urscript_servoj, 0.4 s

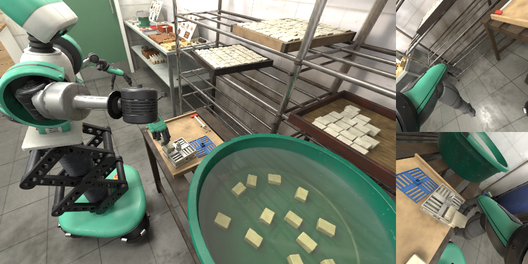R joints 106 38 -118 124 68 -102 164, 394 -178 785, 0 0 -100, 26 -97 0, 38, tips 15 20 125, 24 73 126, 6 73 125, -10 41 62, -21 40 56. L joints -36 19 51 144 56 -75 -11, 289 404 813, 0 0 -100, -100 0 0, 96, tips 15 12 123, 21 -106 124, 4 -106 125, -13 -107 122, -28 -104 102. Torso joints 194. Base. Camera 271 -834 1390, 32 68 -66, 91 -42 0
servoj([1.8474, 0.6602, -2.0681, 2.1658, 1.1846, -1.7816, 2.8575]) # right
rq_move(153) # right
set_thumb([0.015, 0.020, 0.125]) # right
set_index([0.024, 0.073, 0.126]) # right
set_middle([0.006, 0.073, 0.125]) # right
set_ring([-0.010, 0.041, 0.062]) # right
set_little([-0.021, 0.040, 0.056]) # right
servoj([-0.6197, 0.3287, 0.8970, 2.5055, 0.9772, -1.3058, -0.1872]) # left
rq_move(0) # left
set_thumb([0.015, 0.012, 0.123]) # left
set_index([0.021, -0.106, 0.124]) # left
set_middle([0.004, -0.106, 0.125]) # left
set_ring([-0.013, -0.107, 0.122]) # left
set_little([-0.028, -0.104, 0.102]) # left
set_torso([0.194])
set_base([0.000, 0.000, 0.0000])

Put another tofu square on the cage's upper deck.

servoj([1.8981, 0.9405, -2.1333, 2.1646, 1.0398, -1.7133, 2.6163]) # right
rq_move(164) # right
set_thumb([0.015, 0.022, 0.125]) # right
set_index([0.024, 0.071, 0.126]) # right
set_middle([0.006, 0.072, 0.125]) # right
set_little([-0.021, 0.040, 0.057]) # right
servoj([-0.6192, 0.3294, 0.9008, 2.5070, 0.9802, -1.3080, -0.1866]) # left
set_torso([0.193])
set_base([0.000, 0.000, 0.0001])
